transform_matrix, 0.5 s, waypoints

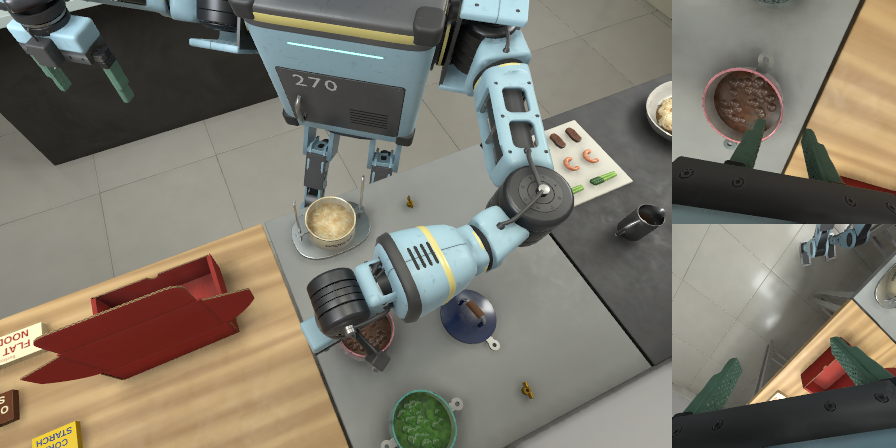R 310 -379 340, 0 0 -100, 0 100 0, 110. L 560 109 94, -1 0 -100, 69 -72 0, 46. Base. Camera 719 149 817, -46 -12 -88, -24 97 -1
right matrix: -1.000 -0.002 0.004 0.310 -0.002 1.000 0.005 -0.379 -0.004 0.005 -1.000 0.340; gripper: 0.110
left matrix: 0.722 0.692 -0.005 0.560 0.692 -0.722 -0.001 0.109 -0.004 -0.003 -1.000 0.094; gripper: 0.046
base: 0.000 0.000 0.000

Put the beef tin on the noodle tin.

right matrix: -1.000 -0.002 0.004 0.310 -0.002 1.000 0.005 -0.380 -0.004 0.005 -1.000 0.339
left matrix: 0.716 0.698 -0.010 0.558 0.698 -0.716 -0.008 0.112 -0.013 -0.001 -1.000 0.059; gripper: 0.025
